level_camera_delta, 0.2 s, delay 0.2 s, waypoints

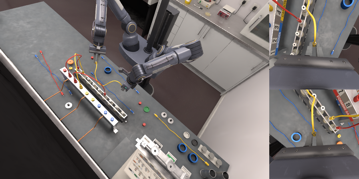R -144 796 715, -11 94 -32, -97 -18 -18, 11. L 71 782 493, -27 96 10, 49 5 87, 11. Base. Camera 956, 16 84 53, 98 -18 0

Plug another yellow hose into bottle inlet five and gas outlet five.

R515480480472536496489 L485475490512489523489 B500500500
